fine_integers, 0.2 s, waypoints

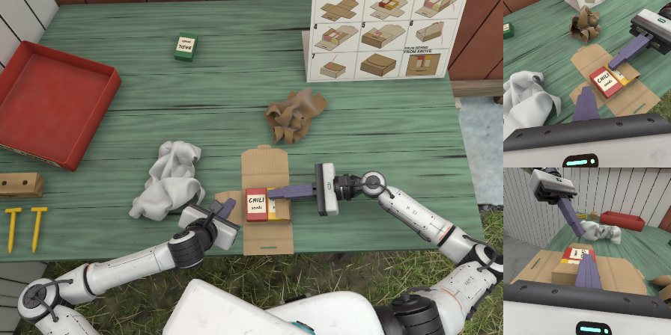R 432 -111 44, 25 93 -28, 96 -26 -2, 0. L 430 6 67, 48 -44 -76, -68 -74 0, 0. Base. Camera 121 32 1144, 34 -9 -94, -27 -96 0
43220,-11093,4434,-16398,-12301,-12125,0,43027,575,6725,25424,-9932,9432,0,0,0,0

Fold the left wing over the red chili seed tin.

43197,-11098,3684,-16591,-12387,-11969,0,43545,2916,6631,26497,-8127,9693,0,-12,1,0
